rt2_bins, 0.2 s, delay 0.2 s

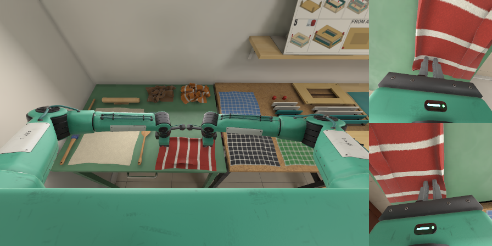R 480 -113 794, 0 0 -100, 100 -1 0, 11. L 482 99 794, 0 0 -100, -100 0 0, 12. Base. Head 0 55. Camera 128 0 1506, 57 0 -82, 0 -100 0

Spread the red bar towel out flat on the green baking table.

0 115 128 128 128 128 128 229 114 128 128 128 128 128 226 128 128 128 128 128
